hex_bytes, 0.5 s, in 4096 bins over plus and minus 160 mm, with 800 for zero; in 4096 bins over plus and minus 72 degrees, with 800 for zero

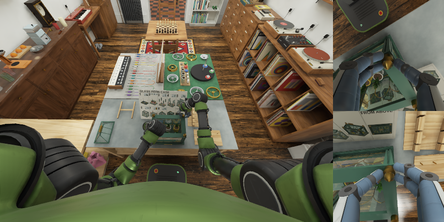R 135 776 416, 0 100 -1, 100 0 -3, 18, tips 0 -18 146, 12 17 146, -12 17 147. L -108 774 262, 0 100 0, -81 0 58, 17, tips 0 18 146, 12 -17 147, -12 -17 147. Base. Camera 986, 0 86 51, 100 0 0

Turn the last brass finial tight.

800819817800800800FFF8008967C98007967EA8007867E08047E981D800800800FFF80073979C8008917C680089C7C7800800800
